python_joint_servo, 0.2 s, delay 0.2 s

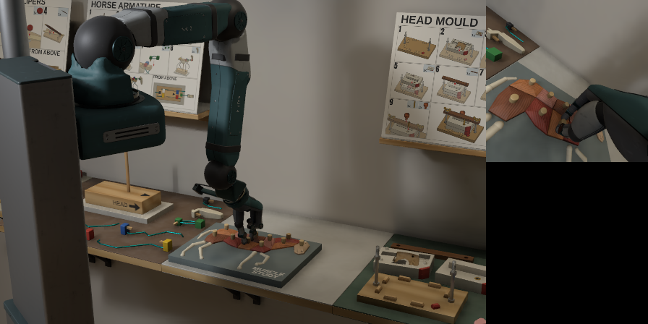R joints -17 81 109 -48 2, 463 138 42, -1 2 -100, 97 26 0, 2, tips 15 35 124, 16 60 125, 6 44 69. Torso joints 968. Camera -473 -1338 820, 50 80 -31, 84 -54 -2
arm.servo_j([-0.291, 1.421, 1.908, -0.831, 0.042])
arm.gripper.move(0.002)
arm.move_thumb(0.015, 0.035, 0.124)
arm.move_index(0.016, 0.060, 0.125)
arm.move_middle(0.006, 0.044, 0.069)
torso.move(0.968)

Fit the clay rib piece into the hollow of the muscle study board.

arm.gripper.move(0.010)
arm.move_thumb(0.015, 0.029, 0.124)
arm.move_index(0.016, 0.065, 0.125)
arm.move_middle(0.006, 0.044, 0.071)
